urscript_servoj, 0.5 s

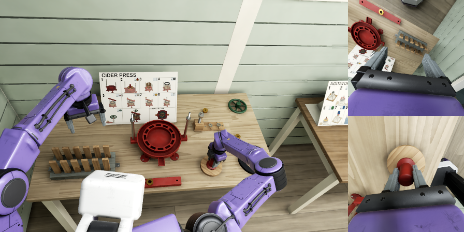R joints 110 77 32 84 83 62 75, 427 -547 56, 0 0 -100, -100 0 0, 36. L joints 145 -9 36 62 18 -101 67, 529 -6 461, 0 0 -100, 0 100 0, 94. Torso joints 801. Base. Camera -51 -28 1198, 56 -30 -78, -36 -93 9
servoj([1.9235, 1.3389, 0.5648, 1.4673, 1.4532, 1.0810, 1.3111]) # right
rq_move(158) # right
servoj([2.5314, -0.1521, 0.6242, 1.0904, 0.3107, -1.7692, 1.1738]) # left
rq_move(0) # left
set_torso([0.801])
set_base([0.000, 0.000, 0.0000])

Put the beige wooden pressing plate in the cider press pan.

servoj([2.0669, 1.4051, 0.5547, 1.5466, 1.3299, 1.2302, 1.3082]) # right
rq_move(192) # right
servoj([2.5392, -0.1461, 0.6246, 1.1037, 0.3079, -1.7621, 1.1705]) # left
